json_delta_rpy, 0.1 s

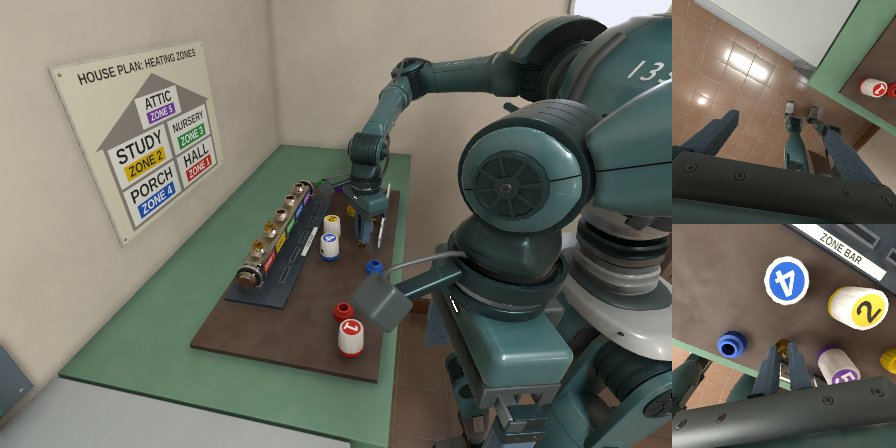R 380 -219 59, 0 0 -100, 41 -91 0, 12. L 370 270 236, 0 0 -100, 0 -100 0, 110. Base. Camera 488 437 520, -6 -84 -54, -100 7 0

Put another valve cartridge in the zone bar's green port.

{"right": {"position": {"x": 16.3, "y": -5.3, "z": 14.4}, "rotation": {"roll": 0.0, "pitch": 0.0, "yaw": -4.1}, "grip": 0.00}}
